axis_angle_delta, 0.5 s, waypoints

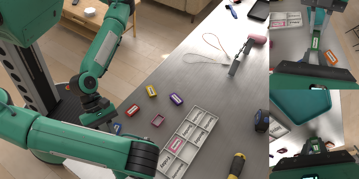R 701 -359 38, -35 22 -91, -52 -85 0, 30. L 623 -312 35, 58 -35 -74, -52 -85 -1, 27. Camera 858 -608 727, -29 58 -76, 90 43 -1

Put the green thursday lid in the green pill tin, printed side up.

right position: 0.0 0.0 -1.0; rotation: -0.90 -0.45 0.02 0.4; gripper: 2.3
left position: -1.7 1.0 0.6; rotation: 0.63 0.73 0.26 0.2; gripper: 2.1
